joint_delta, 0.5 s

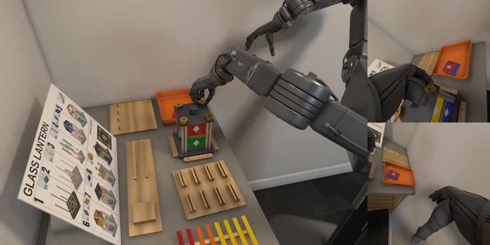R joints 11 125 13 131 98 -67 67, 400 -309 251, 0 1 -100, 95 -32 0, 81, tips 13 -10 103, 18 89 104, 3 90 105, -11 90 102, -24 88 86. L joints 120 8 -114 86 86 -57 70, 568 -63 161, 0 0 -100, -97 23 0, 17, tips 15 -27 103, 20 -55 105, 5 -57 105, -8 -35 48, -18 -35 43. Torso joints 655. Base. Camera 450 692 695, 19 -75 -64, -97 -23 -1

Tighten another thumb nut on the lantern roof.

R499500500500500500500500 L474534528500519543351484t497476489i498512496m500513495r499500500l500500500 B500500500
